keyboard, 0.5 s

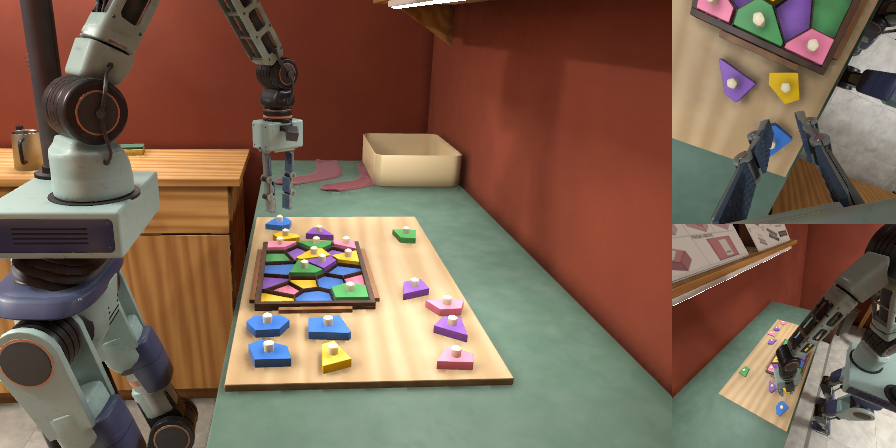R -122 383 1270, 0 100 -1, -74 0 -67, 34. Base. Camera 477, 1 32 95, 100 -2 0

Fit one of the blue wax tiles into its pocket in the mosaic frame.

> a5 f16 w51 q1
